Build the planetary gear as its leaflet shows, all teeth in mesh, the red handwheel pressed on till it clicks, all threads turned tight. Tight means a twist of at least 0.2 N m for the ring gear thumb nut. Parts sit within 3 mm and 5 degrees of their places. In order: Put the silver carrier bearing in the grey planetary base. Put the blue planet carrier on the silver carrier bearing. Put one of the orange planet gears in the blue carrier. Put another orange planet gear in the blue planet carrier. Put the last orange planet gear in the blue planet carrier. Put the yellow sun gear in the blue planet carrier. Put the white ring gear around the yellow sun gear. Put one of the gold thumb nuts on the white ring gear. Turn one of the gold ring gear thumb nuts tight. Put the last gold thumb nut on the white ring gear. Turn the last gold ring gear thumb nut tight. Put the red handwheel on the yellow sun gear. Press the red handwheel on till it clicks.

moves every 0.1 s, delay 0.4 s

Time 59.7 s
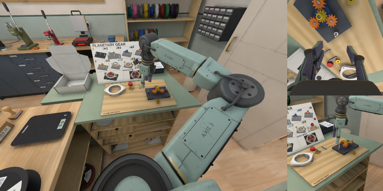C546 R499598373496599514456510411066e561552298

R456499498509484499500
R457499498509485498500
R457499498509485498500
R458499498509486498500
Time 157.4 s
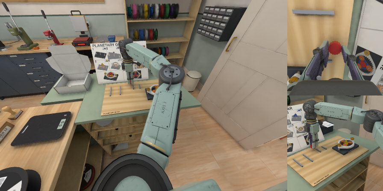C546 R473611399500600500480500598034e525560327

R542489479499501500500
R543489479
R543490479500501500500
R543490478
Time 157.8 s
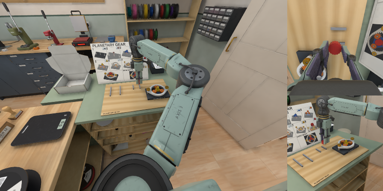C546 R491605390500600500481500598034e540556318

R540491479499501500490
R529497486499500500490
R517503492499500500490
R509505496
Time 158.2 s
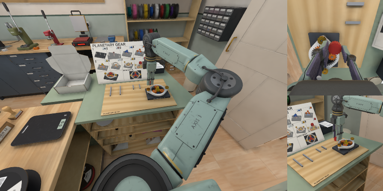C546 R510600381500600501482499598034e555553305

R505503498
R502501499
R501501499
hold
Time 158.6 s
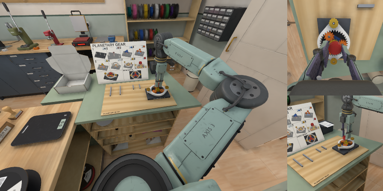C546 R521599375499600500483500598033e562552296

hold
hold
R500502500
R501504500
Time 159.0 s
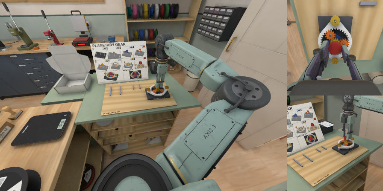C546 R522600375500600500483500598033e563553295

R501505500
R500504500e501505501
hold
R500502500
hold
